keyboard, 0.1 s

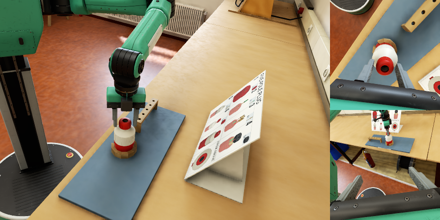R -638 285 533, 83 54 17, 18 4 -98, 110. L -61 514 596, 1 100 0, 99 -1 16, 51. Camera 652, 8 60 80, 99 -13 0

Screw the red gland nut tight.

L> r4
